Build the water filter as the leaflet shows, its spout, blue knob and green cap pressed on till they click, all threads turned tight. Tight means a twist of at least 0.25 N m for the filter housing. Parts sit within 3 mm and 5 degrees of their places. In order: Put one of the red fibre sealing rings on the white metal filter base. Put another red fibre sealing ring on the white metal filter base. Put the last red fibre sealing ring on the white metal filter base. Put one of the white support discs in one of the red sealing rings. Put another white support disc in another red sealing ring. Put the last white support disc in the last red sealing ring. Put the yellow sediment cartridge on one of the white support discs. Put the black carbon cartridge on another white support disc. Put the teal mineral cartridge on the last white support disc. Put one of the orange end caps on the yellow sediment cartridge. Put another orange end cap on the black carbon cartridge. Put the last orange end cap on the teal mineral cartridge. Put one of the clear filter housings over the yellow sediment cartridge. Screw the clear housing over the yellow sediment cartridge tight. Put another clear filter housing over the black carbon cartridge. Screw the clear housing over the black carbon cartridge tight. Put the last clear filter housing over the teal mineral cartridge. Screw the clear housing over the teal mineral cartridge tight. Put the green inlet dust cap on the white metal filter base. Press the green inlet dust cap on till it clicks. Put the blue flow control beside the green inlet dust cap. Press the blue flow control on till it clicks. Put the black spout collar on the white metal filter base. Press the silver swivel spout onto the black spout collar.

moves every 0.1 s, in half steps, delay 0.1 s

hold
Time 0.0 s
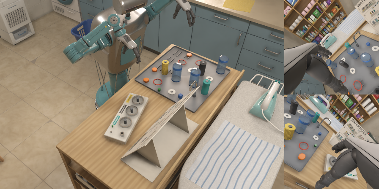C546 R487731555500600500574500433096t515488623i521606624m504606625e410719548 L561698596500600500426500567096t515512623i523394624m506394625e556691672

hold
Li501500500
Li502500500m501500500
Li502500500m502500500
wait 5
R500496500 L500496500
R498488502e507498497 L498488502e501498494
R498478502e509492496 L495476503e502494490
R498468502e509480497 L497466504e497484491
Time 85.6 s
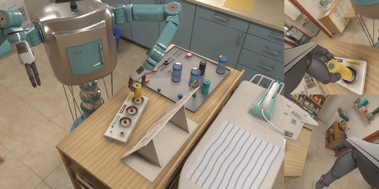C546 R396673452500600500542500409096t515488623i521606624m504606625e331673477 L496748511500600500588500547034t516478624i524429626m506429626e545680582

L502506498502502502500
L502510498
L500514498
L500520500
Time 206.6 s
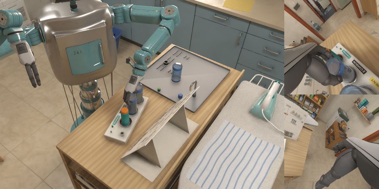C546 R396673452500600500542500409096t515488623i521606624m504606625e331673477 L488748491500600502550498586051t516486624i524420625m506420625e540676566

L500498500498568500500
L500498500498578500500
L500498500500594500500e478538451
L500498500500606500500
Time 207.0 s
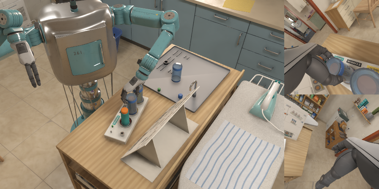C546 R396673452500600500542500409096t515488623i521606624m504606625e331673477 L488748491501600501586499551051t516486624i524420625m506420625e539683563

L500498500500610500500
L500498500500610500500e442514418
L500498500502610500500
L500498500500610498500
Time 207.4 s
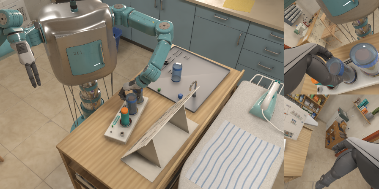C546 R396673452500600500542500409096t515488623i521606624m504606625e331673477 L488749491501600499597499477051t516486624i524420625m506420625e530688548

L500498500500610498500e425500430
L500498500500586498500t498483497
L500496500502544498500
hold
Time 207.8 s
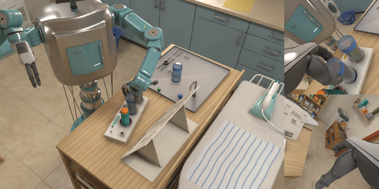C546 R396673452500600500542500409096t515488623i521606624m504606625e331673477 L488749491500600499558499418051t516486624i524420625m506420625e517689535

hold
L500496500500502498500
hold
Lt499487499i499507500m500508499
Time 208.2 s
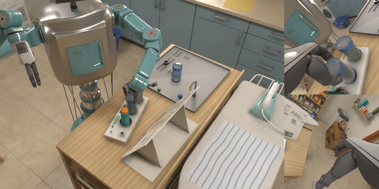C546 R396673452500600500542500409096t515488623i521606624m504606625e331673477 L488749491500600499553499415051t515486624i524420625m506420625e515689534

L498496500500496500500t500496500i500502500m500503500
L498496500500492500500t500501500i500499500m500499500
L500496500500490500500t500501500
L500496500500482500500t500501500i500498500m500498500
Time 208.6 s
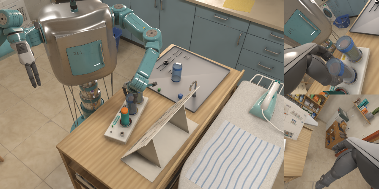C546 R396673452500600500542500409096t515488623i521606624m504606625e331673477 L488748491501600499555499416053t515488625i524420625m506419626e516689534

L500498500500448500500t500502500i500498500m500498500e533496528
L500502500500414500500t500505500i500495500m500495500
L502502500500396500500t500505500e569498567
L502502502500392500500t500503500
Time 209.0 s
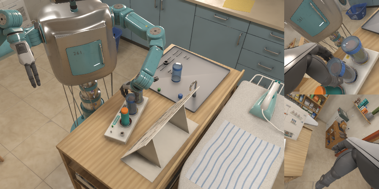C546 R395673452500600500542500409096t515488623i521606624m504606625e331673477 L488748491501600499580498440059t515490625i524417625m506417626e522689540

L502500500500390500500e565488581
L500500500500390502500
L500500500500392502500e545470577
L500500502500398502500
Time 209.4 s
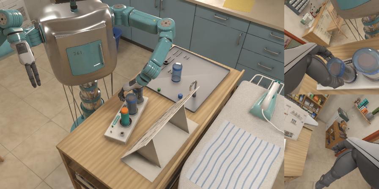C546 R395673452500600500542500409096t515488623i521606624m504606625e331673477 L488748491502600501599498515064t515493625i524414625m506414626e535687556

L500500502500414502500e513440539
L500500500500428502500
L500500500500436500500
L498502502500440500500e497472506
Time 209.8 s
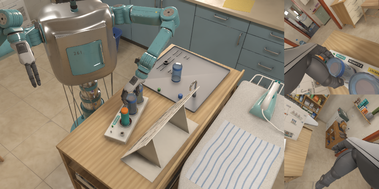C546 R396673452500600500542500409096t515488623i521606624m504606625e331673477 L488748491501600501570498571064t515493625i524414625m506414626e539675565

L498500502500440502500e506508509
L500500500500436502500e513534508
L502500498500434500500e508548501
L503500496500420500500
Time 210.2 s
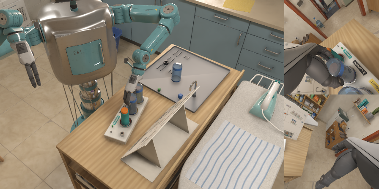C546 R395673452500600500542500409096t515488623i521606624m504606625e331673477 L488748491500600502533498594064t515493625i524414625m506414626e539675566

L501498496498406500500
L498500500498396500500
L498500500500396500500e455506423
L500500500500426500500
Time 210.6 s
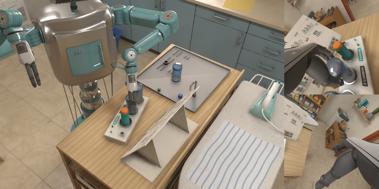C546 R395673452500600500542500409096t515488623i521606624m504606625e331673477 L488748491499600501470499595064t515493625i524414625m506414626e537681559

L500500500500468498500
hold
hold
L500500500500500500500
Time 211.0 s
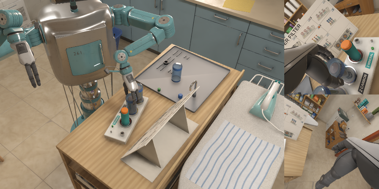C546 R396673452500600500542500409096t515488623i521606624m504606625e331673477 L488748491499600500441499581064t515493625i524414625m506414626e532681552

hold
hold
L500502500500504500500t500496500i500505500m500505500
L500504500500508500500t500490500i500510500m500510500
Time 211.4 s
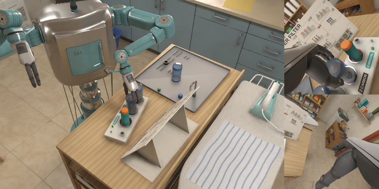C546 R395673452500600500542500409096t515488623i521606624m504606625e331673477 L488748491499600500441499581064t515493625i524414625m506414626e532681552

L500504500500510500500t500489500i500511500m500511500
L500500500500518500500t500497500i499501500m500501499
L500500500502552500500t500492499i499502500m500502499
L500502500502586500500t501485498i499505499m500505498e537492564
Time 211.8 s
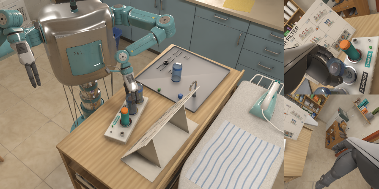C546 R395673452500600500542500409096t515488623i521606624m504606625e331673477 L488748491499600500448499585053t515488625i524420626m506420626e533681553

L500500500500602500500t501484498i499508499m500507498
L500500502500604502500t500483497i499510499m500510498e523478553
L500500500500592502500i499511499
L500500500500578502500
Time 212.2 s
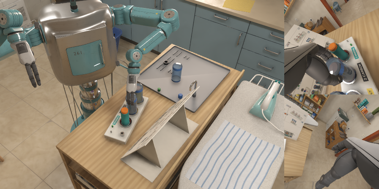C546 R396673452500600500542500409096t515488623i521606624m504606625e331673477 L488749491500600502512498599051t516486624i524420625m506420625e539679565

L500498500500570500500
L500498498498568500500
L500498498498570500500e503552494
L500498500500574500500e499570486
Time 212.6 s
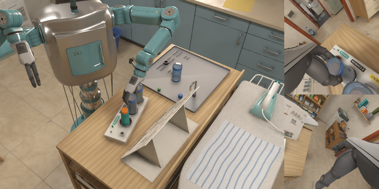C546 R395673452500600500542500409096t515488623i521606624m504606625e331674477 L488749491500600501561499579051t515486624i524421625m506421625e540678566

L502498500500586500500
L500498500500598500500
L500498500500606500500
L500498500500610500500e448514419
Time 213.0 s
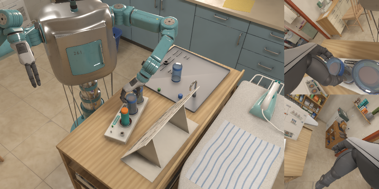C546 R395673452500600500542500409096t515488623i521606624m504606625e331673477 L488749491501600501595499531051t516486624i524421625m506421625e537690560

L500498500500612498500
L500498500498612498500e431494418
L500498500500610498500
L500498500500610498500t499482498i499509499e427486434
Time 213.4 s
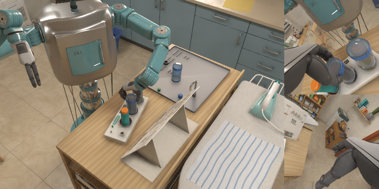C546 R396673452500600500542500409096t515488623i521606624m504606625e331673477 L488749491500600500589500454051t516486624i524421625m506421625e525692543

L500498500500610498500
L500498500498610498500
L500498500499610496500e453482469
L500496500501610496500e462466477
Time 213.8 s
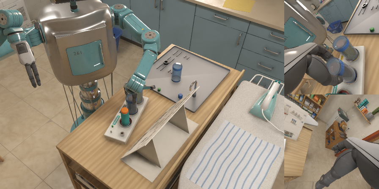C546 R396673452500600500542500409096t515488623i521606624m504606625e331673477 L488749491499600499531499405051t516486624i524421625m506421625e512691532

L500496500501580496500
L500496500500536498500e491482494
L500496500500510498500
hold
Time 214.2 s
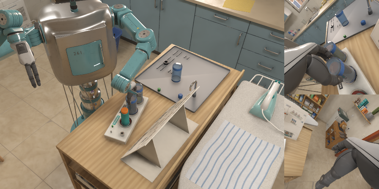C546 R396673452500600500542500409096t515488623i521606624m504606625e331673477 L488749491499600499477499403051t516486624i524421625m506421625e507686529

Lt498482497
Lt499488498i499506499m500506499
L500496500500496500500t500497500i500501500m500501500
L500494500500492500500t501501500i500499500m500499500
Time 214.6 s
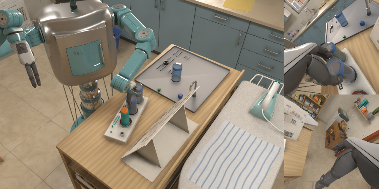C546 R396673452500600500542500409096t515488623i521606624m504606625e331673477 L488749491500600499476499403051t515486624i524421625m506421625e507686529

L500494500500488500500t501501500i500499500m500499500
L500496500500476500500t501502500i500498500m500498500
L500500500500442500500t500502500i500498500m500498500
L500502500500410500500t500506500i500495500m500495500e525508517
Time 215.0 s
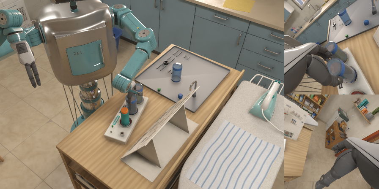C546 R395673452500600500542500409096t515488623i521606624m504606625e331673477 L488748491500600499486499401055t516489624i525418625m506419626e507686529

L502502500500394500500t500504500
L502500500500392500500i499497500
L500502500500392500500e564506548
L500502500500392500500
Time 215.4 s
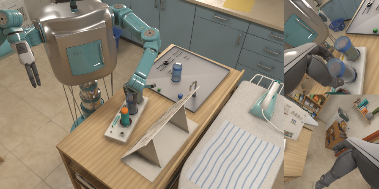C546 R395673452500600500542500409096t515488623i521606624m504606625e331673477 L488748491501600499554499416064t515493625i524414626m506414626e515688534

L502500500500392500500
L502500502500392500500e569492578
L500500502500392502500
L500500500500394502500e553476579
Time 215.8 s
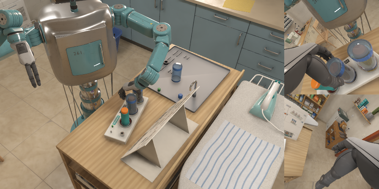C546 R396673452500600500542500409096t515488623i521606624m504606625e331673477 L488749491502600500598498479064t515493625i524414626m506414626e530688548

L500500500500396500500
L500500500500406500500
L498498502498444502500
L498498502498480502500
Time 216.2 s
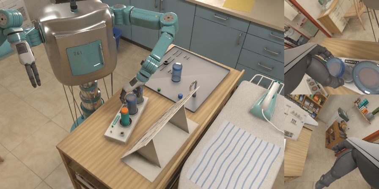C546 R396673452500600500542500409096t515488623i521606624m504606625e331673477 L488749491502600502586498550064t515493625i524414626m506414626e538682562

hold
hold
hold
hold
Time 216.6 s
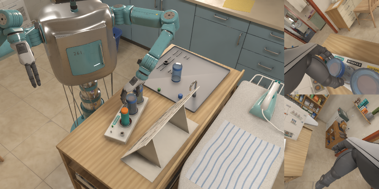C546 R396673452500600500542500409096t515488623i521606624m504606625e331673477 L488748491501600501582499558064t515493625i524414626m506414626e539681564

L500502500500504500500t500497500i500503500m500504500
L500504500500506500500t500491500i500508500m500509500
L500502500500510500500t500488500i500511500m500511500
L500500498500518500500t500496500i500501500m500501500
L500500500502550500500t500491499i500503500m500503499e487518471
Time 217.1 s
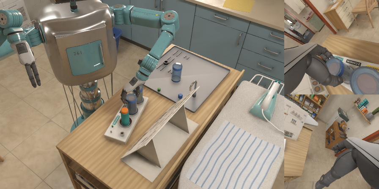C546 R396673452500600500542500409096t515488623i521606624m504606625e331673477 L488749491501600500584499554053t516487625i524419626m506420626e539682563

L500500500502584500500t500481497i499507499m500507497
L500500500500602500500t500478496i499511499m500511497e458526427
L498500500498606500500
L498498500500606500500t500477495i499514498m500514497
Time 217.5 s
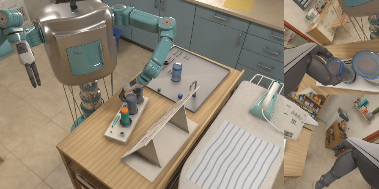C546 R396673452500600500542500409096t515488623i521606624m504606625e331673477 L488749491501600501600499506051t516485624i524419626m506420625e534687554

L498498500500600500500e436504427
L498498500500582500500
L500496500500562498500
L500498500500550498500
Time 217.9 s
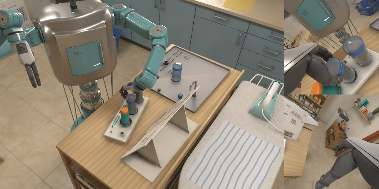C546 R396673452500600500542500409096t515488623i521606624m504606625e331673477 L488749491500600500580500441050t516486624i524421625m506421625e522689540

L500498500498548498500
L500496500498548500500e472494477
L500496500500548500500
L500496500500546498500
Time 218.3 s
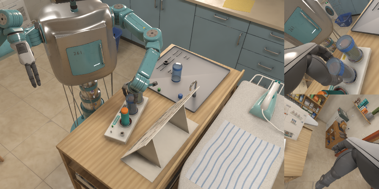C546 R396673452500600500542500409096t515488623i521606624m504606625e331673477 L488749491500600499554499416050t516486624i524421625m506421625e515689534

L500496500500546498500
L502496500500548500500e478488486
L502496500500546500500t495475495m501511497
L500500500500486500500
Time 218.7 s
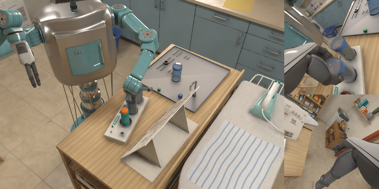C546 R395673452500600500542500409096t515488623i521606624m504606625e331673477 L488749491500600499524499403050t521486624i523420625m504422625e510688531

L502500500t490476495
hold
hold
hold
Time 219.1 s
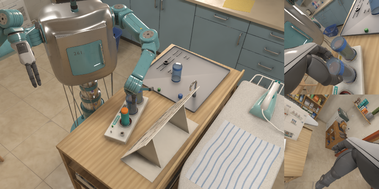C546 R396673452500600500542500409096t515488623i521606624m504606625e331673477 L488749491500600499530499405050t517485624i524420625m505421625e511689531

L498500502500514500500t496475495m502513497
L498500502500524500500
L498500502500530500500t495473494i499513498
L500500502500528500500
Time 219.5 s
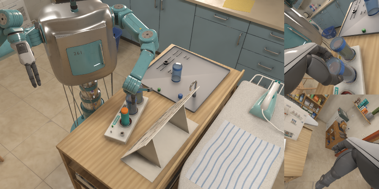C546 R396673452500600500542500409096t515488623i521606624m504606625e331673477 L488749491500600499523499403050t519486624i524420625m505421625e510689531

L500500500500520500500t490473494
Lt488473494
L500500500
Lt486473494
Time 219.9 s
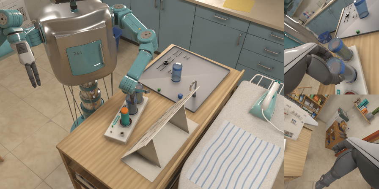C546 R396673452500600500542500409096t515488623i521606624m504606625e331673477 L488749491500600499512499401049t522486624i523421625m506422625e509688530

hold
Lt492486498i500507499m501506498
L498498500t501500500i500501500m500501500
Lt500501500i500499500m500499500
L498498500t500501500i500498500m500499500
L500490500t499502500i500498500m500498500
L500476500t499502500i500497500m500497500
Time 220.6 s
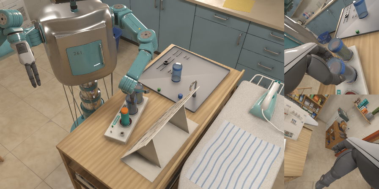C546 R395673452500600500542500409096t515488623i521606624m504606625e331673477 L487749491500600499511499401053t523488624i524419625m505420625e509688530

L509460508500492498500t496508500i500493500m500493500e513470508
L520446522500478500500t495506500i500495500e534454524
L539452542500460500500t495504500m501496500e562458548
L560474562500448500500t496500500e586478573
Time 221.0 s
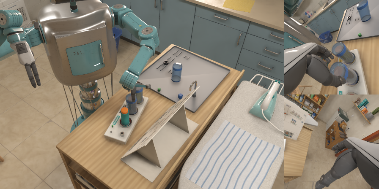C546 R395673452500600500542500409096t515488623i521606624m504606625e331673477 L489741493501600499517499401065t520494625i524413625m506414625e512683532

L572496574502442502500e595492592
L575506579502440502500
L573508578502440500500t499500500
L573508578502440500500
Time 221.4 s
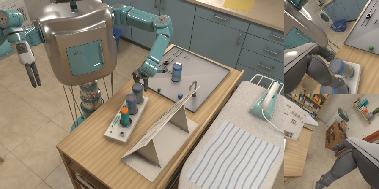C546 R396673452500600500542500409096t515488623i521606624m504606625e331673477 L503739507500600499554499416066t516494625i524413625m506413625e531680551

L573508578500440500500
L573508578500440502500
L574508576502442502500
L574508576502442500500
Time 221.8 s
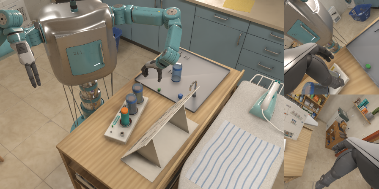C546 R396673452500600500542500409096t515488623i521606624m504606625e331673477 L518740524500600499585499447066t516494625i524413625m506413625e544682576

L573508578502440498500
L573508578500440500500
L575508579500440500500
L576510577500440500500
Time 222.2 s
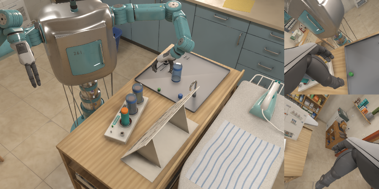C546 R396673452500600500542500409096t515488623i521606624m504606625e331673477 L534742540500600500599500488066t516494625i524413625m506413625e546686602

L574510576502442500500
L572508576502442500500
L561514566500450500500
L544522549500462498500
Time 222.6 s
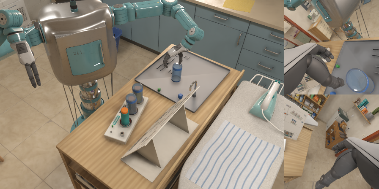C546 R396673452500600500542500409096t515488623i521606624m504606625e331673477 L549744556499600500595501531066t516494625i524413625m506413625e542689622

L526522527500478498500
L510512510
L502504500500498500500
hold
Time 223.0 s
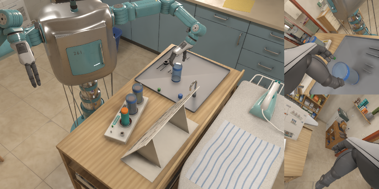C546 R395673452500600500542500409096t515488623i521606624m504606625e331673477 L556748563500600500587500549066t516494625i524413625m506413625e539689628

hold
L498512500502498500500
L498524498
L500530498500498500500
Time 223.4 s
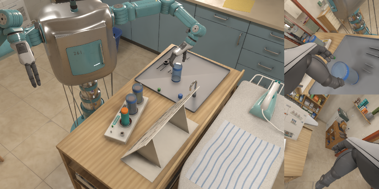C546 R395673452500600500542500409096t515488623i521606624m504606625e331673477 L555749563500600501587500550066t516494625i524413625m506413625e539689628

L500530500
L500524502
L500518500
hold
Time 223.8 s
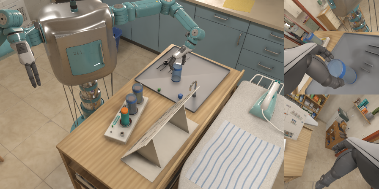C546 R396673452500600500542500409096t515488623i521606624m504606625e331673477 L555755563500600500586500550066t516494625i524413625m506413625e539690627

hold
L500500500
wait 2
Lt500495500i500506500m500506500
Lt500489500i500512500m500511500
Lt500489500i500512500m500512500
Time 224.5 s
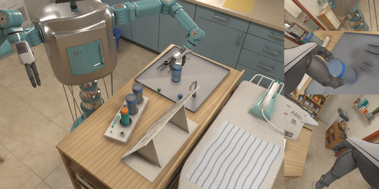C546 R396673452500600500542500409096t515488623i521606624m504606625e331673477 L556756563500600500586500550061t516492625i524416625m506416626e539690627

Lt500491500i500505500m500505500
Lt500496500i500501500m500501499
Lt500486498i499505499m500505498
Lt501478496i499510498m500510497
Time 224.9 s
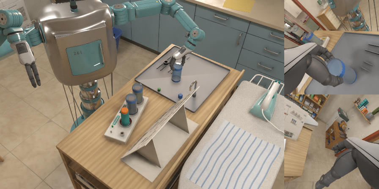C546 R396673452500600500542500409096t515488623i521606624m504606625e331673477 L555756563500600500586500550053t515488625i524420626m506420626e539690627

Lt502476496i499512498m500511497
L500492500500498500500t502475495i499514498m499514497
L498476498500494500500
L494456487500486500500
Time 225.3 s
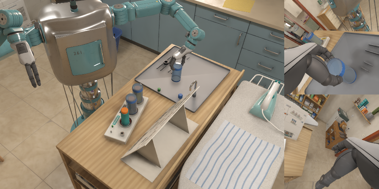C546 R396673452500600500542500409096t515488623i521606624m504606625e331673477 L555755563500600500586500551050t515487624i524421625m506421625e539690627

L486438467500472500500
L476432443500460500500
L465440423500454500500
L460452409500454500500
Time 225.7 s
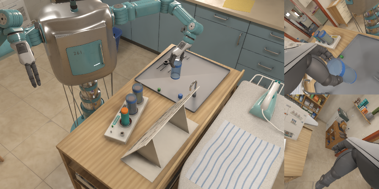C546 R395673452500600500542500409096t515488623i521606624m504606625e331673477 L552742554500600501572500569050t516487624i524421625m506422625e538689630

L456462405500452500500
L452466404500452500500
L448468405498452502500
L446470405498452502500
